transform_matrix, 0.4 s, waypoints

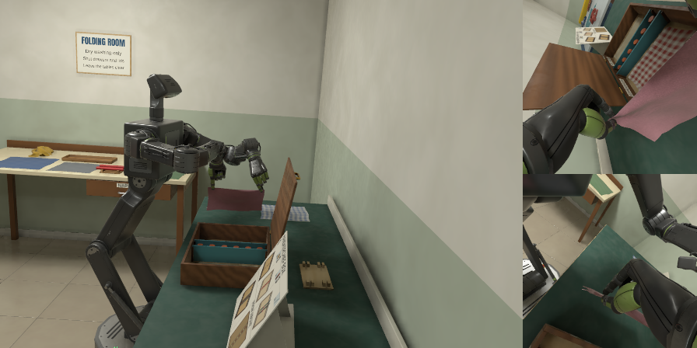R 301 31 233, 1 0 -100, -22 97 -1, 0, tips 14 32 125, 18 45 124, 6 45 64, -10 43 57, -21 42 52. L 519 71 233, 39 8 -92, -22 98 -1, 0, tips 13 -38 123, 17 -51 124, 7 -45 63, -10 -43 56, -22 -41 51. Base. Camera 919 -1898 777, -20 95 -23, 97 22 6
right matrix: -0.974 -0.224 0.008 0.301 -0.224 0.974 -0.004 0.031 -0.007 -0.006 -1.000 0.233; gripper: 0.000; thumb: 0.014 0.032 0.125; index: 0.018 0.045 0.124; middle: 0.006 0.045 0.064; ring: -0.010 0.043 0.057; little: -0.021 0.042 0.052
left matrix: -0.896 -0.219 0.386 0.519 -0.205 0.976 0.079 0.071 -0.394 -0.008 -0.919 0.233; gripper: 0.000; thumb: 0.013 -0.038 0.123; index: 0.017 -0.051 0.124; middle: 0.007 -0.045 0.063; ring: -0.010 -0.043 0.056; little: -0.022 -0.041 0.051
base: 0.000 0.000 0.000

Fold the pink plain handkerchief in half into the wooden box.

right matrix: -0.975 -0.222 0.008 0.300 -0.222 0.975 0.010 0.018 -0.010 0.008 -1.000 0.233; thumb: 0.015 0.041 0.122; index: 0.019 0.039 0.121; middle: 0.006 0.045 0.063; little: -0.022 0.041 0.051
left matrix: -0.896 -0.217 0.387 0.518 -0.197 0.976 0.091 0.057 -0.398 0.005 -0.917 0.234; thumb: 0.017 -0.051 0.119; index: 0.019 -0.040 0.120; middle: 0.007 -0.044 0.063; ring: -0.011 -0.042 0.056; little: -0.021 -0.041 0.052
base: 0.017 -0.088 -0.001
